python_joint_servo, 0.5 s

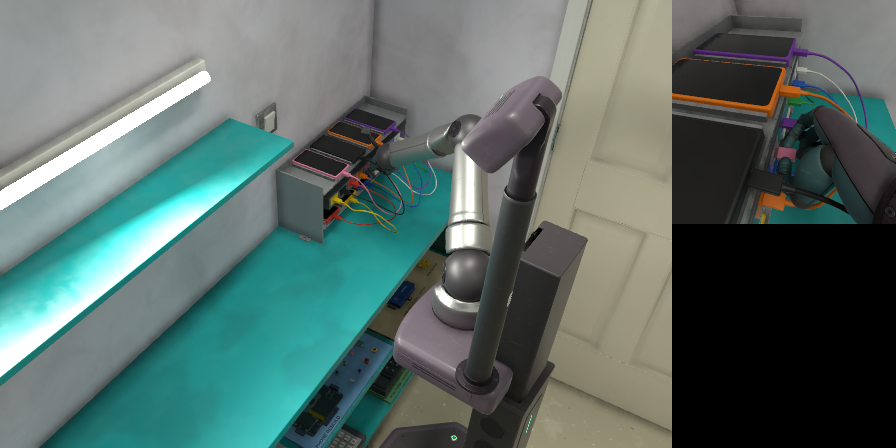R joints 57 62 33 76 74 -27 -36, 626 -444 925, 59 4 -81, 0 -100 -5, 2, tips 15 35 105, 18 61 109, 7 44 66, -10 42 58, -22 42 52. Torso joints 724. Base. Camera -342 1022 2165, 46 -61 -64, -79 -61 1
arm.servo_j([1.003, 1.084, 0.571, 1.329, 1.298, -0.469, -0.631])
arm.gripper.move(0.002)
arm.move_thumb(0.015, 0.035, 0.105)
arm.move_index(0.018, 0.061, 0.109)
arm.move_middle(0.007, 0.044, 0.066)
arm.move_ring(-0.010, 0.042, 0.058)
arm.move_little(-0.022, 0.042, 0.052)
torso.move(0.724)
base.move(0.000, 0.000, 0.000)

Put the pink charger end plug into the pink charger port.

arm.servo_j([1.014, 1.084, 0.578, 1.320, 1.336, -0.443, -0.685])
arm.gripper.move(0.011)
arm.move_thumb(0.018, 0.028, 0.107)
arm.move_index(0.018, 0.064, 0.107)
arm.move_middle(0.006, 0.044, 0.074)
arm.move_ring(-0.010, 0.041, 0.065)
arm.move_little(-0.021, 0.039, 0.060)
base.move(0.000, 0.000, 0.001)
